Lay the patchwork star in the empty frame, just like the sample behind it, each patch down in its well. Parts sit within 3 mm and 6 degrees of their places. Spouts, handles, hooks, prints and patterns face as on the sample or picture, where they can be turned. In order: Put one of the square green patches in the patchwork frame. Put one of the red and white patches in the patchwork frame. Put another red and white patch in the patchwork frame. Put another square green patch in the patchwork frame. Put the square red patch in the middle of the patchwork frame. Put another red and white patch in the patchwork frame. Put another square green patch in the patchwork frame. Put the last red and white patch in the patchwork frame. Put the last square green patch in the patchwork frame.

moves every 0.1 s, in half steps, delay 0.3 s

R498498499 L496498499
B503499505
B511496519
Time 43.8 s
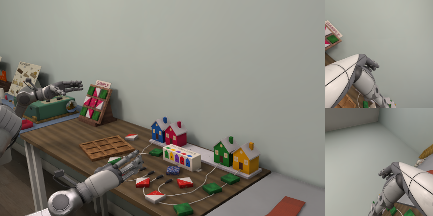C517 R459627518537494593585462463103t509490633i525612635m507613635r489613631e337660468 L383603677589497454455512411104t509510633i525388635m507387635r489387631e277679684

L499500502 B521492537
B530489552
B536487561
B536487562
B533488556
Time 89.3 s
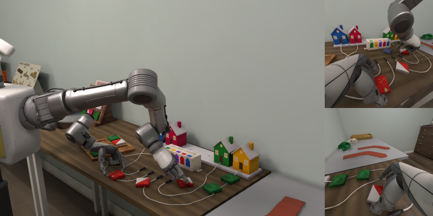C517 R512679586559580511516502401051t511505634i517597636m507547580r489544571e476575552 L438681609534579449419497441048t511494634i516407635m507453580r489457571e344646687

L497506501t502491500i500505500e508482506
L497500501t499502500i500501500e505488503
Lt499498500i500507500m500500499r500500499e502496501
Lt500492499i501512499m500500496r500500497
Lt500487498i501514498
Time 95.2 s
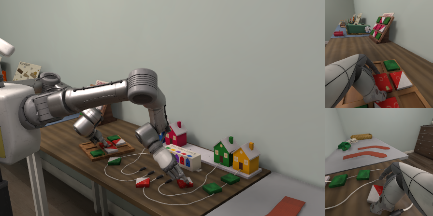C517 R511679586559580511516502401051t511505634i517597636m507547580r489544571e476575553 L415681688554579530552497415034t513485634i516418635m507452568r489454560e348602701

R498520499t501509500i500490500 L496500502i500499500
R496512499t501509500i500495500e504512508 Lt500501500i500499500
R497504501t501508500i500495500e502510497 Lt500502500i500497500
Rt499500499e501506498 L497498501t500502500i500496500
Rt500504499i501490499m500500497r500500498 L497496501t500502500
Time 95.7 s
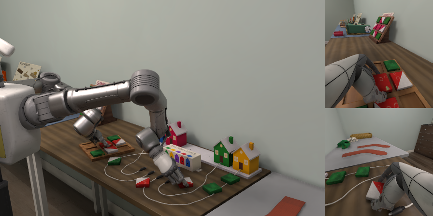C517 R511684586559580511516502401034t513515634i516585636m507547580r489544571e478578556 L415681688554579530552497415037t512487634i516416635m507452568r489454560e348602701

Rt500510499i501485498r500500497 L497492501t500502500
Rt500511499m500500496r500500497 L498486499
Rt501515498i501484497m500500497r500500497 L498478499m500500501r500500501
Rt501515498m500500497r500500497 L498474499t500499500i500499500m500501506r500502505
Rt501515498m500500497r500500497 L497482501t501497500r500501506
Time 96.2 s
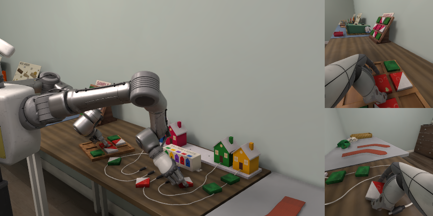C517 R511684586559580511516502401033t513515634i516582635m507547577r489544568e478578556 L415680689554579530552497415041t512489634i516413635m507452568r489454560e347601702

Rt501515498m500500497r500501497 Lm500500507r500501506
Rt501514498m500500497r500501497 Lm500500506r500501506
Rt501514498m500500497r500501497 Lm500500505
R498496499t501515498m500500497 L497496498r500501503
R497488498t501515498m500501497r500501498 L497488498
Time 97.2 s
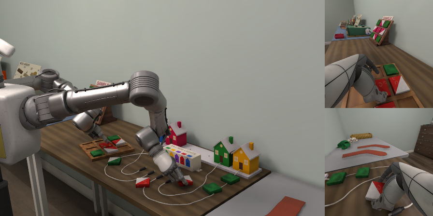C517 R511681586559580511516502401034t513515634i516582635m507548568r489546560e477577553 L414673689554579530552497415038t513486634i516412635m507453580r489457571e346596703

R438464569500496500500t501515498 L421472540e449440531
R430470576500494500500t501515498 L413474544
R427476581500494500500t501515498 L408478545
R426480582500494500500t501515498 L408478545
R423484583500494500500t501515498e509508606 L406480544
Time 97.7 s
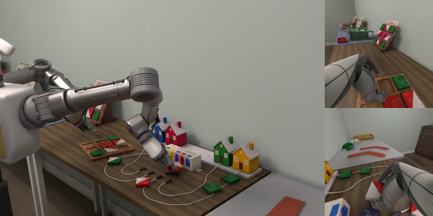C517 R498671601558580514520503402033t513515634i517582635m507548568r489547560e479575561 L396666698554579529552496414038t513486634i516412635m507453580r489457571e332584712

R424486581500494500500t501515498e503506612 L407482543
R424488581500494500500t501515498e496508614 L406482544
R425490584500494500500t501515498e488510619 L408484545
R425492584500494500500t501515498e478500623 L408486545
R424494581502494501500t501515498e464486626 L406486544
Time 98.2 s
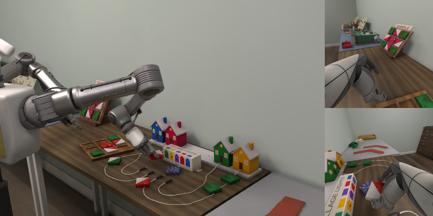C517 R478666623558580517525502403033t513515634i517582635m507548568r489547560e480577588 L372661710554579529551496414038t513486634i516412635m507453580r489457571e308576721

R424494581502492501500e451484624 L406484544
R424494581500492500500e444484619 L406486544
R424496581500494500500e440488611 L406486544
R424498581500494500500e440500600 L409486544
R424502581501494503500e432500594 L417490539e375494469
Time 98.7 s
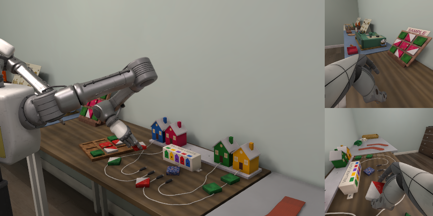C517 R458665646557580521531502405033t513515634i517582635m507548568r489547560e470575621 L347657723554579529551497414038t513486634i516412635m507453580r489457571e277569722

R426504582501492503500e423492590 L424490535
R426504582502492501500 L436492529
R427504581500492500500 L450492523
R428508579500494500500e423514568 L465494515
R428510579502494501500e410502567 L480494508
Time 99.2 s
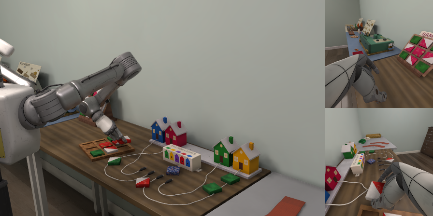C517 R436666671555580524537502407033t513515634i517582635m507548568r489547560e451574646 L325655734554579529552497414038t513486634i516412635m507453580r489457571e246566714

R428512579502492501500 L491496503
R430514580502492501500
R435520572502494501500
R444522563502494501500
R457526548502494501500
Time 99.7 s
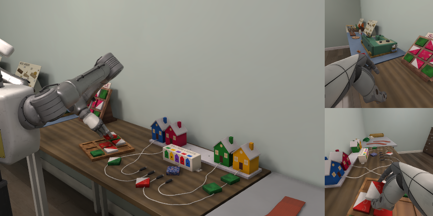C517 R418669691554580526541501409033t513515634i517582635m507548568r489547560e429578663 L320654736554579530552497414038t513486634i516412635m507453580r489457571e239565710

R469528534
R483526517502496501500
R494520505
R501512498
hold
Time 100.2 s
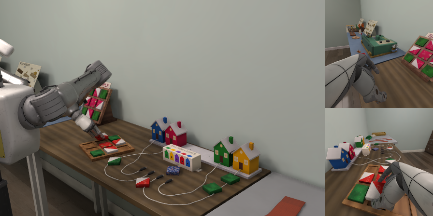C517 R407676703553580527544501410033t513515634i517582635m507548568r489547560e417587669 L320654736554579530552497415038t513486634i516412635m507453580r489457571e239565710

hold
hold
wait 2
R503498495 L503498495
hold
R503498495
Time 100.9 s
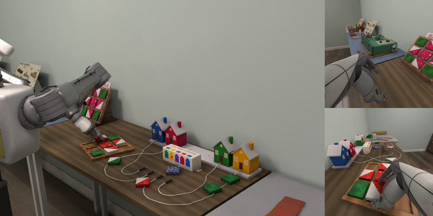C517 R407678703553580528545502411033t513515634i517582635m507548568r489547560e416588670 L321654736554579530552497414038t513486634i516412635m507453580r489457571e239565710

hold
hold
hold
R499506497501502498500
R498512499
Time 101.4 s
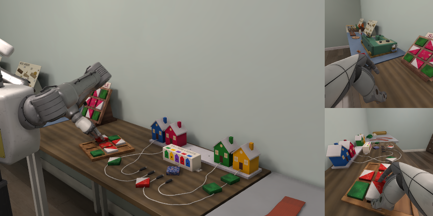C517 R407678703553580528545502411033t513515634i517582635m507548568r489547560e417588669 L321654736554579530552497414038t513486634i516412635m507453580r489457571e239565710

R498514499
R499510497
R499508497
hold
hold
R502500497
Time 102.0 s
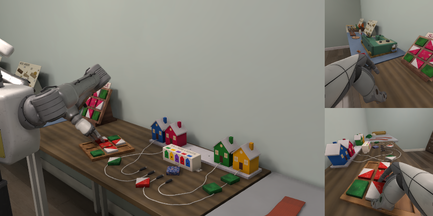C517 R407681703554580528544502410033t513515634i517582635m507548568r489547560e416591670 L321654736554579530552497414038t513486634i516412635m507453580r489457571e239565710

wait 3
Rt503511499i500489498
R501498498t501504500i500496500
R500498500t500499500i501500500
R499498502i501500500
Rt500499500i500501500
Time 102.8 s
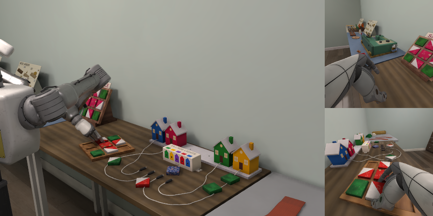C517 R407681703553580528544502410033t513515634i516583635m507548568r489547560e416591670 L321654736554579530552497414038t513486634i516412635m507453580r489457571e239565710

Rt500499500
Rt500497500i500502500
R501496498t499497500i500502500
R501492498t499497500
R499486497t500499500i500502500m500499503r500499503
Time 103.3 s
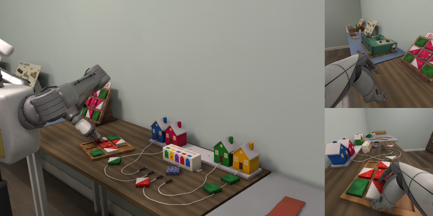C517 R407681704553580528544502410036t513514634i517585636m507548568r489547560e415591670 L321654736554579530552497414038t513486634i516412635m507453580r489457571e239565710

R499478497t500502500m500499506r500499505
R501474498m500500506r500499506
R502482497m500500507r500499506
Rm500500506r500498505
Rm500500505r500498504
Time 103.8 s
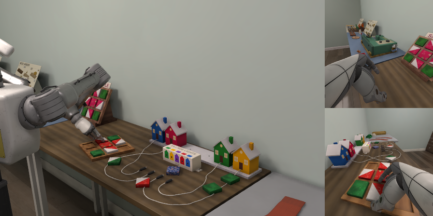C517 R407678704553580528544502410039t512512634i517588636m507547572r489546564e416588670 L321654736554579530552497414038t513486634i516412635m507453580r489457571e239565710

hold
R499496497t500497500i500503500
R499490497t499494500i499507500
R503480495t499492500i500509500
R513472485502498501500i500506500
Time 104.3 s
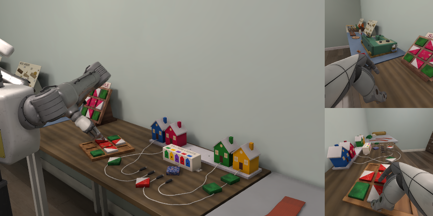C517 R407676704554580528544502410039t512513634i517589636m507547580r489544571e416587669 L321654736554579530552497414038t513486634i516412635m507453580r489457571e239565710

R527468472502492501500
R541470455500486500500
R554474443498482499500
R567478432500480500500
R575480423500478500500
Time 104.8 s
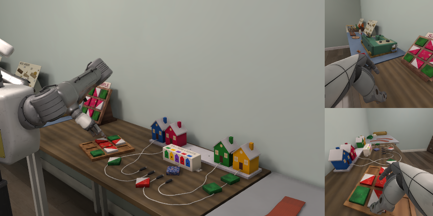C517 R410671700552580531548503412051t511505634i516597636m507547580r489544571e423579666 L321654736554579530552497414038t513486634i516412635m507453580r489457571e239565710

R578484420498476499500e566454446
R578486420498476499500e564458442
R578488420498476499500e563460437
R579492418498476499500
R580492419498476499500
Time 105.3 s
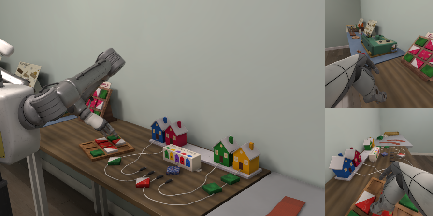C517 R428666682544580541565503424051t511505634i516597636m507547580r489544571e441567652 L321654736554579530552497414038t513486634i516412635m507453580r489457571e239565710

R580492419500476500500
R579494418500476500500e575486396
R578496420498476499500e590508367
R579498421498476499500e595524332
R580498419500476500500e583532297
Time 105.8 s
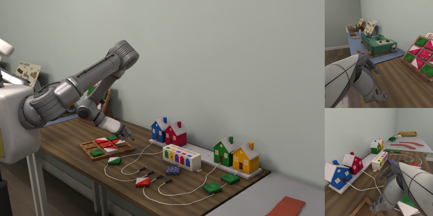C517 R449664661533580551581504442051t511505634i516597636m507547580r489544571e459559629 L321654736554579530552497414038t513486634i516412635m507453580r489457571e239565710

R579498418501476498500e560534274
R579498418501476498500e527540254
R578498420501476498500e492544246
R579498421501476498500 L498498499
R582498421501476498500
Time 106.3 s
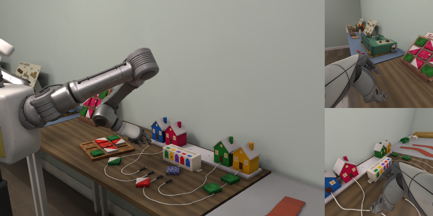C517 R469664641520580556592503462051t511505634i516597636m507547580r489544571e478567573 L321654736554579530552497414038t513486634i516412635m507453580r489457571e239565710

R580502419501474498500
R580502419501474498500
R579502421500474500500
R582502421500474500500
R581504422501476498500
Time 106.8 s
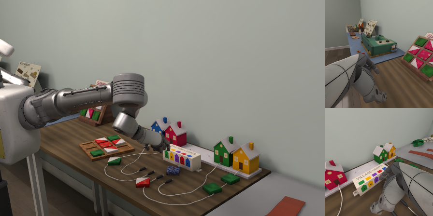C517 R489664621507580560599503484051t511505634i516597636m507547580r489544571e460575521 L321654735554579530552497414038t513486634i516412635m507453580r489457571e239565710

R575504428503478499500
R567504435502480501500
R562504438500480500500
R560506442501480498500
R560508442501482498500
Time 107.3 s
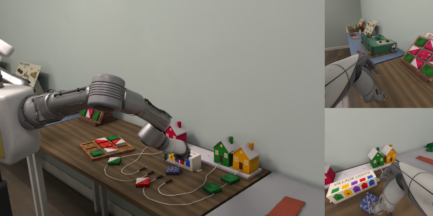C517 R509666601493580560600503507051t511505634i516597636m507547580r489544571e453566517 L321654735554579530552497414038t513486634i516412635m507453580r489457571e239565710

R564512435500480500500
R569516429500478500500
R565522431500478500500
R559524439500480500500
R546526451500484500500
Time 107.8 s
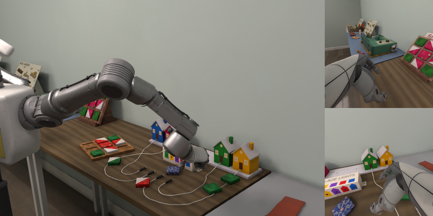C517 R528669583480579558596503528051t511505634i516597636m507547580r489544571e462565528 L321654735554579530552497414038t513486634i516412635m507453580r489457571e239565710

R532528464499490497500
R518526481499496497500
R506520492
R498510499
hold
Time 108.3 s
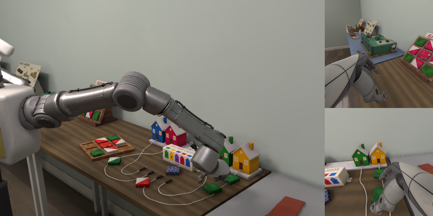C517 R539676572473579555592503540051t511505634i516597636m507547580r489544571e471577536 L321654736554579530552497414038t513486634i516412635m507453580r489457571e239565710

R497498501500500500500
R498498499
hold
hold
R496508499t501504500i500496500
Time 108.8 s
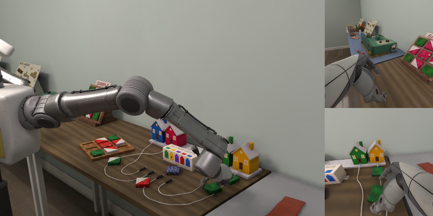C517 R539679571473579554591503540051t511505634i516597636m507547580r489544571e471579536 L321654735554579530552497414038t513486634i516412635m507453580r489457571e239565710

R496518499t501507500i500493500
R497522501t502510500i500490500
R498522499t502510500i500490500
R497514501t502510500i500490500
Rt500503500i500497500
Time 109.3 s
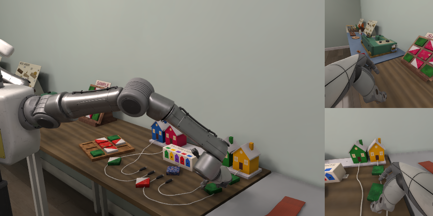C517 R539682571473579554591503540041t512512634i516590636m507547580r489544571e472581538 L321654735554579530552497414038t513486634i516412635m507453580r489457571e239565710

R497500498t500507499i500493499m500500497r500500498
Rt500512498i501487498r500500497
Rt500512498m500500496r500500497
Rt500514498i501485498m500500497r500500497
Rt500514498m500500497r500500497
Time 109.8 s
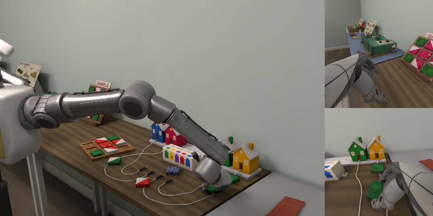C517 R539684571473579555591503540032t513517634i517584635m507547577r489544568e473583538 L321654736554579530552497414038t513486634i516412635m507453580r489457571e239565710

Rt500514498m500500497r500500497
Rt500514498m500500497r500501497
Rt500514499m500500497r500501497
R498498499t500514498m500500497r500501497
R498490499t500514498m500500497
R497480501t500514498m500501497r500501498
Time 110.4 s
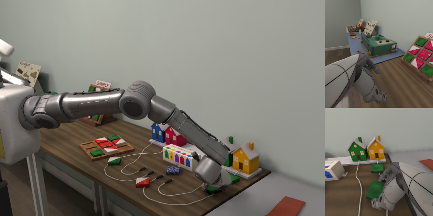C517 R539684571473579555592503540032t513517634i517584635m507548572r489544563e473583538 L321654735554579530552497414038t513486634i516412635m507453580r489457571e239565710

R491466506501502498500t500514498
R480456515501506498500t500514498r500502499
R466452532500514500500t500514498
R453456547500520500500t500514498
R439462563500524500500t500514498
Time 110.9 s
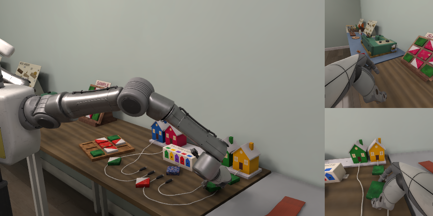C517 R537679573475579555592503538032t513517634i516584635m507549568r489546560e470577535 L321654735554579530552497414038t513486634i516412635m507453580r489457571e239565710

R433470568500526500500t500514498e459458461
R442478555500522500500t500514498e468478468
R458486539502516501500t500514498
R469492527502512501500t500514498
R472494527500510500500t500514498
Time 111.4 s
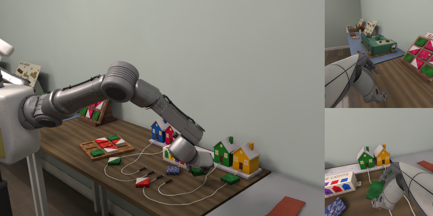C517 R524670588487580559598503518032t513517634i516584635m507549568r489547560e460564526 L321654736554579530552497415038t513486634i516412635m507453580r489457571e239565710

R472492527500510500500t500514498
R471490524500510500500t500514498
R470494526502510501500t500514498
R471496528502510501500t500514498
R469494530500510500500t500514498
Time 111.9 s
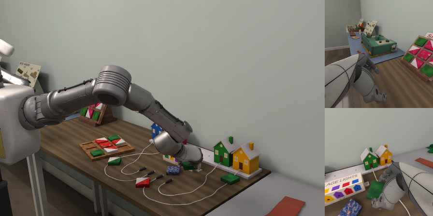C517 R517668595493580560600503507032t513517634i516584635m507549568r489547560e454568517 L321654736554579530552497414038t513486634i516412635m507453580r489457571e239565710

R472492529500510500500t500514498
R472492529500512500500t500514498
R456494542500518500500t500514498e507540500
R437492563500524500500t500514498e531522526
R426488578500530500500t500514498e564486569
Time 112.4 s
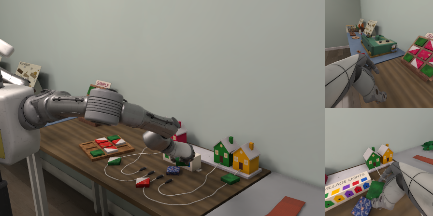C517 R510668603499579561600504497032t513517634i516584635m507549568r489547560e450582508 L321654735554579530552497414038t513486634i516412635m507453580r489457571e239565710

R424488581498532499500t499514498e592448620
R425492580498532499500t499514498e605416678
R426494578498532499500t499514498e598416719
R422498580500532500500t499514498e578446735
R420502581499530502500t499514498e551482728
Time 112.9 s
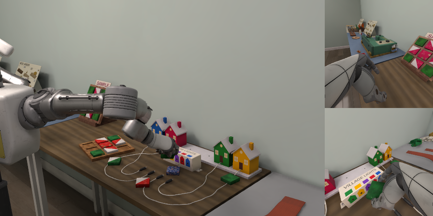C517 R493666622515579559596503471032t513517634i516584635m507549568r489547560e467576530 L321654736554579530552497415038t513486634i516412635m507453580r489457571e240565711

R420506581499530502500t499514498
R420506581499532502500t499514498
R420508581499532502500t499514498
R421510582498530503500t499514498e467518681
R421512582498530503500t499514498i502485498e452522667
